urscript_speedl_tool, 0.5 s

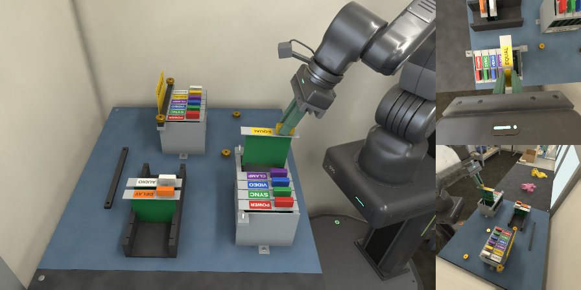R 144 410 550, -40 92 1, 2 0 100, 12. Camera 650, 0 64 77, 100 -1 0

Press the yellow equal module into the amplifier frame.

speedl(in_tool([-0.012, 0.000, 0.022, 0.00, -0.01, 0.00]), a=5)
rq_move(255)
